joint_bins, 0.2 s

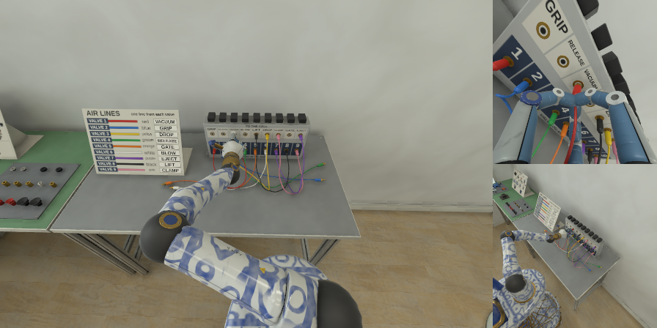R joints -75 75 -66 107 18 -28 115, 697 205 1009, 98 -2 -21, 9 -87 48, 0, tips 0 -7 131, 5 3 132, -6 4 132. Torso joints 572. Base. Head 0 48. Camera 15 151 1595, 67 0 -74, 0 -100 0

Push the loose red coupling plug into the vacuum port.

130 128 128 125 128 129 127 48 128 128 128 128 128 128 128 128 128 128 128 128 128 128 128
